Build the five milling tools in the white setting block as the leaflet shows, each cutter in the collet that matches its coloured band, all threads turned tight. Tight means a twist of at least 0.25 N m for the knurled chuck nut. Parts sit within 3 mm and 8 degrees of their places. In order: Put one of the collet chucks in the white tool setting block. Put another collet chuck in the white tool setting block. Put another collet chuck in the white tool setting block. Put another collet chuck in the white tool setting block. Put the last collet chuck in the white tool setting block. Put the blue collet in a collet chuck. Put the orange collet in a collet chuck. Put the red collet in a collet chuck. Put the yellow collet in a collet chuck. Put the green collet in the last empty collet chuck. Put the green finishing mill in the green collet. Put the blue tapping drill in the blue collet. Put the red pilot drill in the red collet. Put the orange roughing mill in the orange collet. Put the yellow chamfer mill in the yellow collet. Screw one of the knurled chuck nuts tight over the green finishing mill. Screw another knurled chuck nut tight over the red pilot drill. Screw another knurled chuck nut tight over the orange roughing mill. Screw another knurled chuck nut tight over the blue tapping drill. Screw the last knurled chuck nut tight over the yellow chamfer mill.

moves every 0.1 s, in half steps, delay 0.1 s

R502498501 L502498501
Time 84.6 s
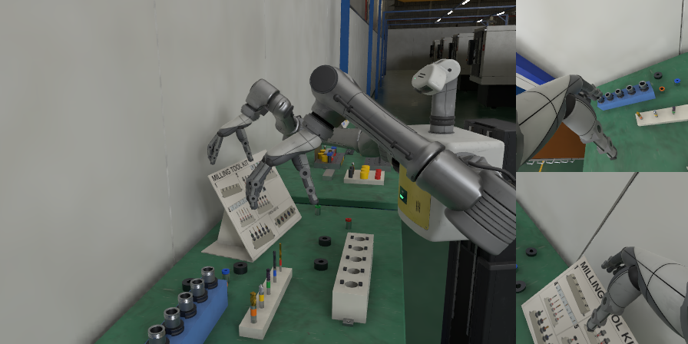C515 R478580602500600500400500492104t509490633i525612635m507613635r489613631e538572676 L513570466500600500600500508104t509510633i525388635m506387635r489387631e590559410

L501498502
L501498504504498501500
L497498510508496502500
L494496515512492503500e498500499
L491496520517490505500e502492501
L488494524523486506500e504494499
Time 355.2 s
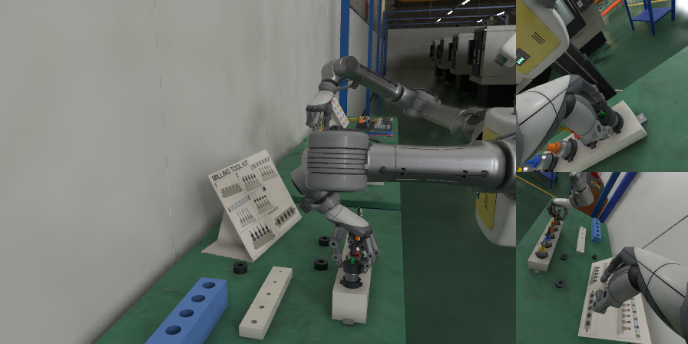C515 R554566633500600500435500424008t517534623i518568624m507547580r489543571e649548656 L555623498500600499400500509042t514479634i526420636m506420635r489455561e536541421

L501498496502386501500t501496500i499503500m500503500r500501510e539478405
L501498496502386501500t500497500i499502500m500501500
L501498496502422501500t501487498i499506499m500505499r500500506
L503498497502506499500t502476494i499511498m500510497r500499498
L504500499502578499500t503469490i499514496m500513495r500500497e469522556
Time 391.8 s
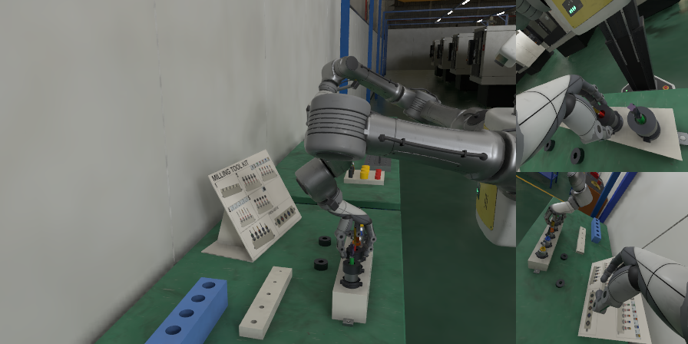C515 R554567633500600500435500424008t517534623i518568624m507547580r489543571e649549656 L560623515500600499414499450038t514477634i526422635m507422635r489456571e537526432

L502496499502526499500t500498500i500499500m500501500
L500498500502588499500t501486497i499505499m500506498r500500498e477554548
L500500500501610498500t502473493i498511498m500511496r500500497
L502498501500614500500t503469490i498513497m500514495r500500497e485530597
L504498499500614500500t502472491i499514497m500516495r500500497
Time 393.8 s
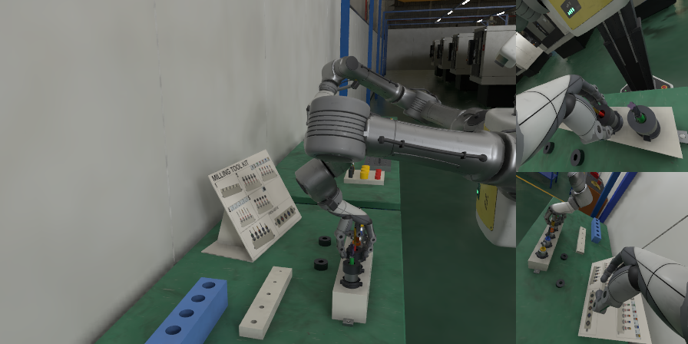C515 R554567633500600500435500424008t517534623i518568624m507547580r489543571e649549656 L560623515500600499413499450040t514478634i526422635m507422635r489456571e537528432

L503496497502524501500t502472493i498512497m499511496r500500497e493518511
L502500499502588501500t503467489i498516496m499515495e478550554
L502500501501612498500t503470490r500500497e477548579
L502498501501616498500t502471491r500500497e484536595
L504498499500614500500t502475492i498514497m500512496r500500497e491522597
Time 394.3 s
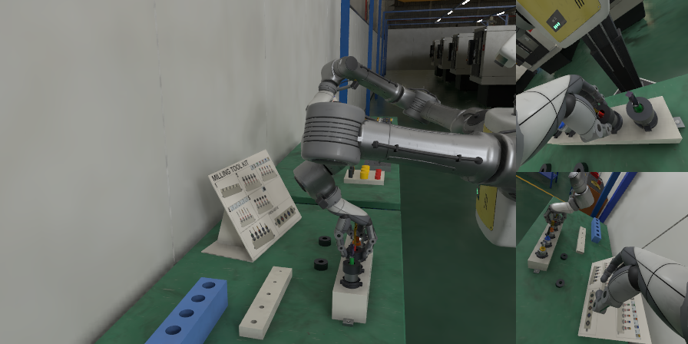C515 R553567633500600500435500424008t517534623i518568624m507547580r489543571e648549656 L560623515500600500401500511033t515473633i526423635m506424635r489456567e534535444

L504498499499614502500t501478494i499512498m500511497r500500497e499512601
L504498499499614502500t501482495i499510498m500508497r500499497
L502498499498614501500t500490498i500505499m500504499r500500499e508502583
L503500497498616501500t500499500i499500500m500501500r500500502
L503498497499566502500t500501500m500499500
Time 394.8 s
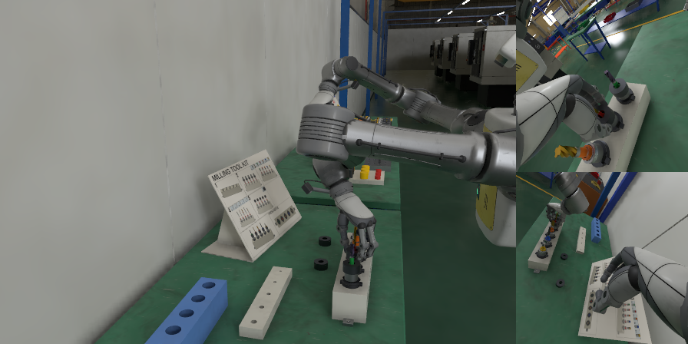C515 R554567633500600500435500424008t517534623i518568624m507547580r489543571e649549656 L560623515500600500458500591035t514475634i526423635m506424635r489456564e534536464

L503498497500478500500i500499500e499500496
L501500496500414500500
L499500496500390500500t500500499i500499500m500499500e493502440
L501500496500386500500t500502500i500497500m500497500
L501498496500386500500m500498500e498496413
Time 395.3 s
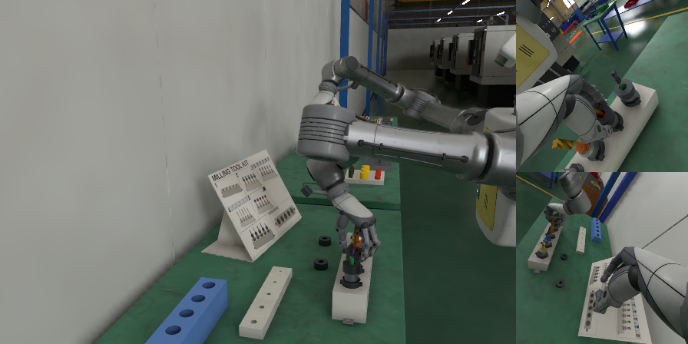C515 R554567633500600500435500424008t517534623i518568624m507547580r489543571e648549656 L560623515499600500413500549039t514477633i526421635m506422635r489456566e533536454

L503498497500388500500i500499500
L503498497502388501500t500501500r500500501e510482407
L501498496502386501500t500497500i500504500m501503500r500501505e517468411
L499496496502386501500t501496500i500505500m501504500e524450422
L503496497504412499500r500500504
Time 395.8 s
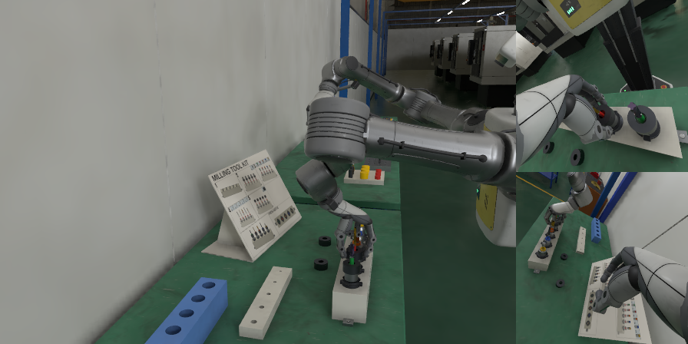C515 R554567633500600500435500424008t517534623i518568624m507547580r489543571e649548656 L560623515499600498413498451038t514477634i526422635m507423635r489457570e536528431

L504496499504456499500t500495499
L502498499t501481496i499508498m499508497r500499498
Lt502473493i498511497m499511496r500500497
Lt502479495i499508498m499508497r500500497
L502498499500524500500t502477494i499511497m500510497r500500497e491520510
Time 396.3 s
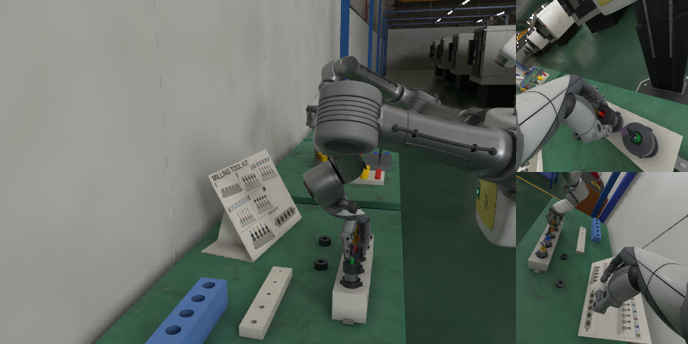C515 R554567633500600500435500424008t517534623i518568624m507547580r489543571e648549656 L560623515500600500424500435034t514475634i526425635m506424634r489456569e538525428

L502498499500568500500t502477494r500500497e480546538
L502500499500600500500t501481496i499509498m500508498r500500497
L502498499500612500500t501481495r500500497e478546585
L502498499500614500500t501482496r500499497
L502498499498614499500t501485496i498508498m500507498r500499497e491524599
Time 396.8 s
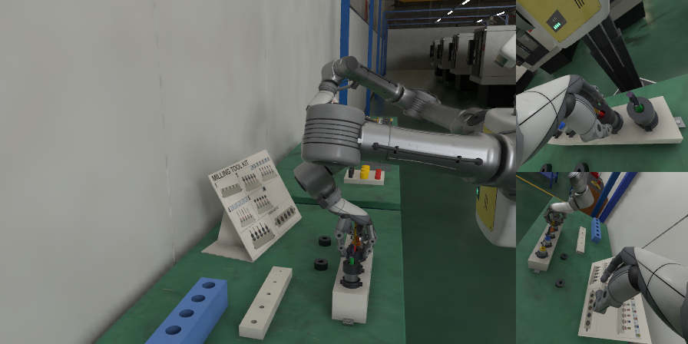C515 R554567633500600500435500424008t517534623i518568624m507547580r489543571e649549656 L560623515500600501401500511034t514475634i526424635m506424635r489456564e533535443

L503498497498614499500t500486497i498507499r500499497e499510601
L503498497499614502500t500487497m500506498
L502498499499598502500t500493499i500503499m500503499r500500499
L502498499498570501500t500499500i501500500m500500501r500500502e505502551
L502498499498548499500t500501500m500499500
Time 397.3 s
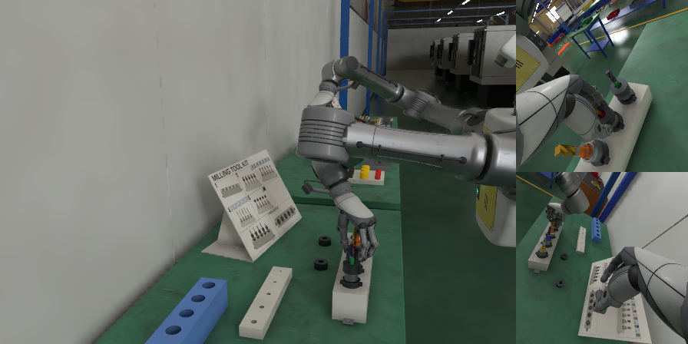C515 R554567633500600500435500424008t517534623i518568624m507547580r489543571e648549656 L560623515500600500446500584036t514476634i526424635m506423635r489455561e534537462

L501498496500540500500i500499500
L501498498499538502500m500499500
L501498498499538502500t500501500i500499500m500499500e505494522
L503500497500504500500t500502500i500498500m500497500
L503500497500446500500i500498500
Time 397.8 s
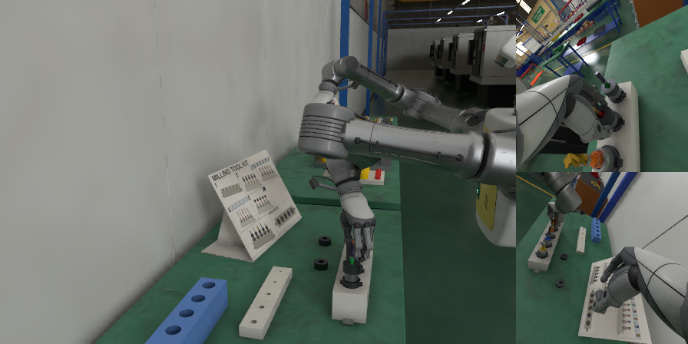C515 R554567633500600500435500424008t517534623i518568624m507547580r489543571e648549656 L560623515500600500470500595040t514477634i526422636m506421635r489455563e535536466

L501500496500420500500m500499500e493506463
L499498496500434500500r500501503
L501498496500452500500r500501505
L502498499500460500500m501500500r500501506
L502498499500464500500i499500500r500501505
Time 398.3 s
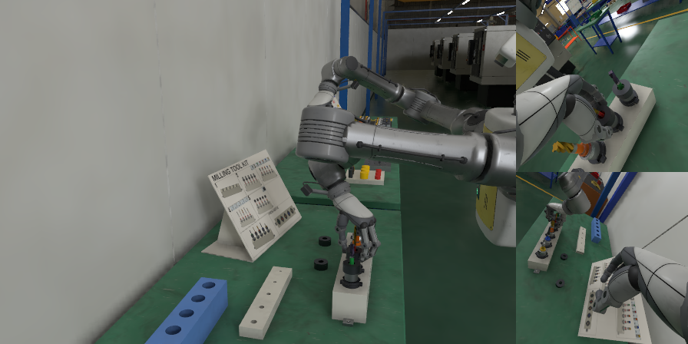C515 R554567633500600500435500424008t517534623i518568624m507547580r489543571e649548656 L560623515500600499425500566042t514479634i526420635m506420635r489456568e533537458

L501498498502464501500e498500475
L501500498502446501500r500500502
L501498496502416501500e500494436
L502498494500396500500e505486419
L501498496502390499500
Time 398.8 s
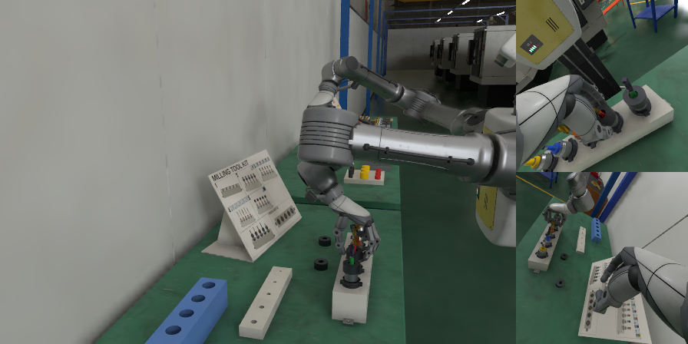C515 R554567633500600500435500424008t517534623i518568624m507547580r489543571e649549656 L560623515499600499400499510043t514479634i525420635m507420635r489456571e533535444

L501498496502388499500t500497500i500503500m500504500e517472411
L501498496502386501500t501495500i500505500m500505500
L502496499502436501500t500499500i500501500m500501500
L502496499502524499500t501491498i500504499m499504498r500500499e493520513
L501500498501588498500t502479495i499509498m499509497r500500497
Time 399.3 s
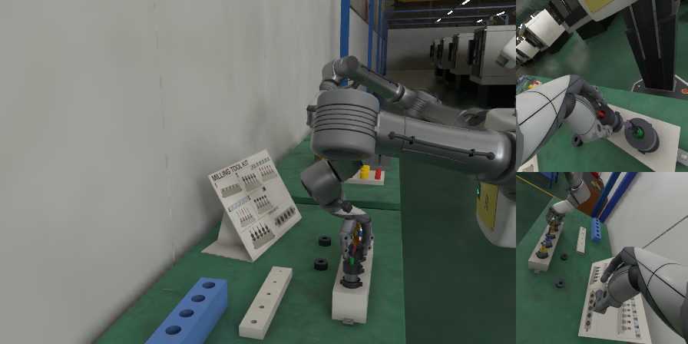C515 R554566633500600500435500424008t517534623i518568624m507547580r489543571e649549656 L560623515499600499412499453038t514477634i525423635m507423635r489456571e536529431

L502500501501612498500t503471492i499513497m499513496e478544585
L502500501500614500500t502474492r500500497
L504500499500614500500t502475493i498513497m500514496r500500497e491520597
L504498499500616500500t501478494i498512497m500513496r500500497
L504498499499616502500t501480495i499511498m500511497r500500497e503506592
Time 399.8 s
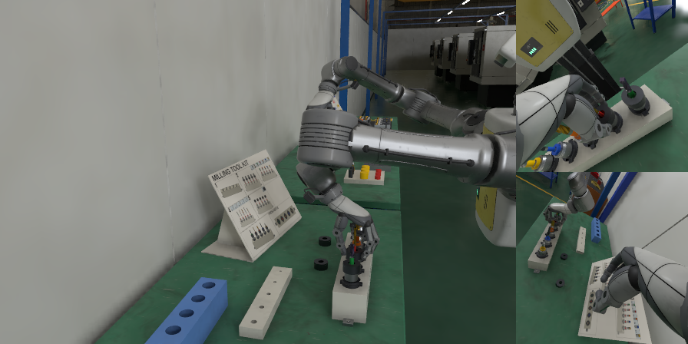C515 R554567633500600500435500424008t517534623i518568624m507547580r489543571e649549656 L560623515501600501413500550034t515474634i525425635m506424635r489456566e533537452

L504500499499598502500t500489498i500505499m500505498r500500499
L504498499498568501500t500499500i500499500m499500500r500500502
L502498499498548501500t500500499m500499500e505500536
L503500497500540500500m500499500
L503500497500540500500t500500499i500499500m500499500
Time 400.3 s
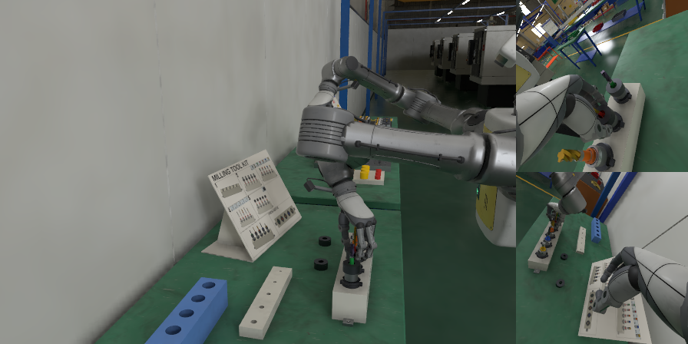C515 R554567633500600500435500424008t517534623i518568624m507547580r489543571e649549656 L560623515500600500458500591038t514476634i526423635m506422635r489456567e534537464

L503498497500538500500t500501500m500499500
L502498499499506502500i500498500m500498500e502498509
L502498499499446502500e497498481
L501500496500404500500
L499500496502388501500t500501500r500500501e491504430
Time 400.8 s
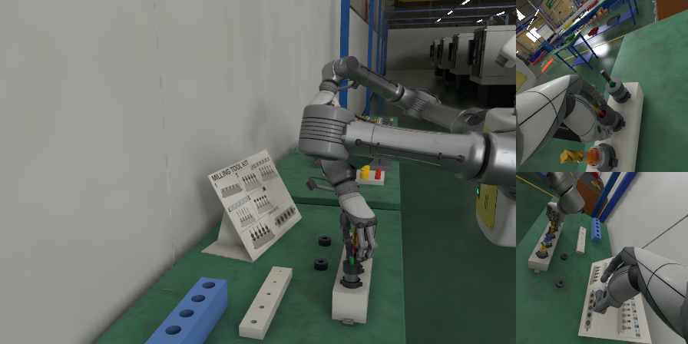C515 R554567633500600500435500424008t517534623i518568624m507547580r489543571e648548656 L560623515500600500440500580041t514477633i526421635m506420635r489456567e534537461

L499500496502386501500r500500502
L501498496501386498500i500499500r500500503e499494417
L501496496501386498500t500501501m501500500
L501496498502386501500r500500502e510482405
L501498496502386501500t500498500i500504500m501503500e517472411
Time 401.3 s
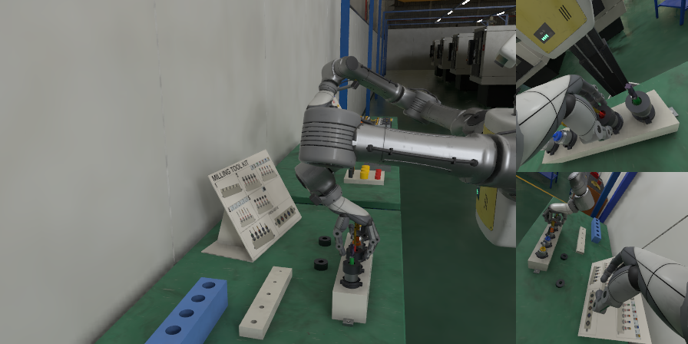C515 R554567633500600500435500424008t517534623i518568624m507547580r489543571e649549656 L560623515499600499400499490043t514479634i526420635m507420635r489456570e534534439

L501500496502386499500t501495500m500505500
L503498497502436499500i500505500
L503498497502522499500t501490499m500503499r500500499e493518511
L500498500502586501500t502478495i499508498m500509497r500500497e479544557
L499498502501610498500t502472491i498511497m500512495e478544583
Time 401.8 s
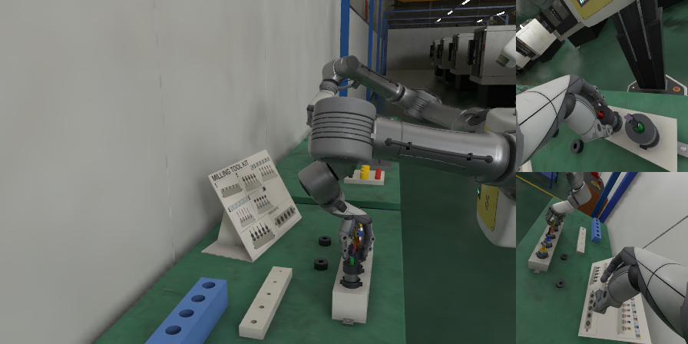C515 R554566633500600500435500424008t517534623i518568624m507547580r489543571e649549656 L560623515499600500404499470035t514475634i526424635m507423635r489456570e535533434

L502498501501614498500t502478494i498509498m499511496r500500497e485530599
L504498499500614500500t501481495i499510498m499511497r500500497
L504498499499614502500t501483496i499509498r500500497e498512597
L504498499499614502500t501485497i499507499m500509498r500500497
L504498499499614502500t500492499i499503500m500504499r500500499e507504584
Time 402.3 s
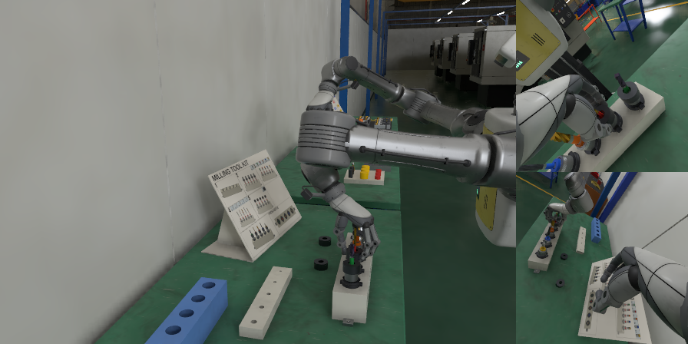C515 R554567633500600500435500424008t517534623i518568624m507547580r489543571e649549656 L560623515500600501425500567034t514474634i526425635m506423635r489456565e533538456

L504498499499614502500t500499500i500499500m500499500r500500502
L504498499498564501500t500500499
L504498499498478501500i500499500m500499500e500500500
L501500496500414500500t500500499i500499500
L500498494500390500500t500501500m500498500e492502434
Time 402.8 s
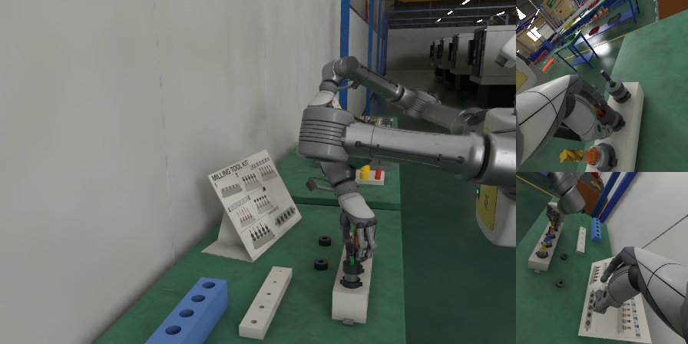C515 R554567633500600500435500424008t517534623i518568624m507547580r489543571e648549656 L560623515500600500440500580038t514476633i526422636m506422636r489456567e534538461

L500498494500402500500t500503501i499498500m500497500
L501498496500432500500m500498500e498498452
L502498499502454499500t500501500i500499500
L502498499502462501500t500501500r500500502
L501500498500464500500r500500503
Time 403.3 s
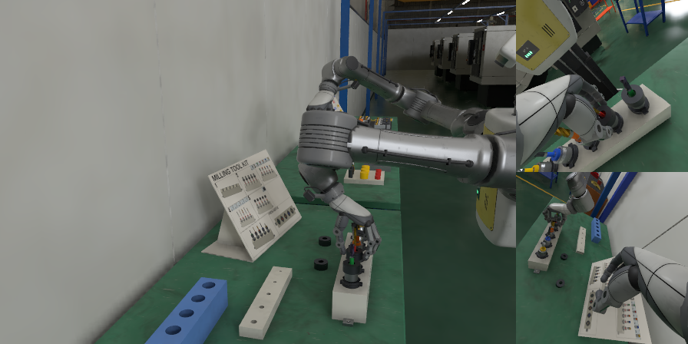C515 R554567633500600500435500424008t517534623i518568624m507547580r489543571e649549656 L560623515499600500405500530043t514479634i526420636m506419636r489456567e533537448

L501500496501464498500r500500503e501496471
L501500496502446501500i500499500r500500502
L501498496502418501500e509482432
L501498496502396501500t501496500i500504500m500504500r500500501
L501498496502388501500i500503499m500502499e523456426
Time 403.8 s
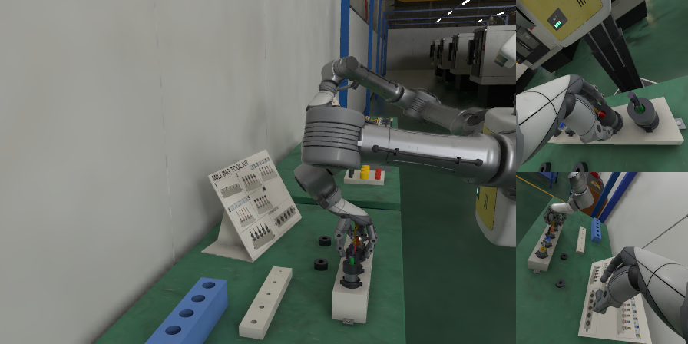C515 R554567633500600500435500424008t517534623i518568624m507547580r489543571e649549656 L560623515499600499405499469043t514479634i526420636m506420636r489456571e535533434

L503496497502436499500t501485497i499508499m500507498r500500499
L502496499502524499500t500498500i500501500m500502500r500500501
L502500501500588500500t500493499i499503500m500503500r500500499e478548560
L502500501500612500500t501482496i499509498m500507498r500500497
L502498501500616500500t502473492i499513497m500511496e485528599
